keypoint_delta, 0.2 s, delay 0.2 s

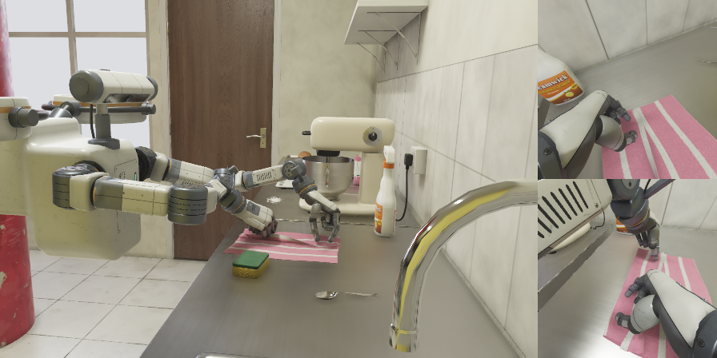R -12 409 1260, 10 83 56, 98 1 -18, 20, tips 16 22 124, 16 71 125, 7 43 74, -10 41 66, -21 39 59. L 164 399 1184, -9 92 -39, -98 -1 18, 10, tips 15 -29 124, 15 -64 125, 6 -44 75, -10 -40 66, -22 -39 60. Camera 1333, 0 19 98, 100 -2 0

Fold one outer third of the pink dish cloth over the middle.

R500499497504501498496502500t499505500i500498500m500500499r500500500l500500499 L495511506494498499503499498t500500500i500499500m500500500r500500500l500500500
